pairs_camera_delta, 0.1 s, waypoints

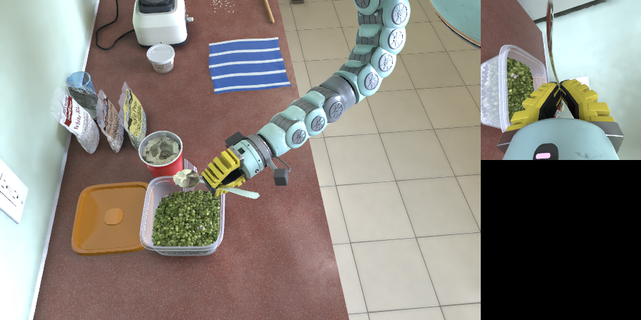R -53 43 740, -80 56 -20, -16 -54 -83, 0. Camera 802, -2 -56 -83

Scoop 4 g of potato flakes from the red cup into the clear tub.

position x=+17 y=+18 z=-16 rotation rx=-2.3 ry=+2.4 rz=-6.5
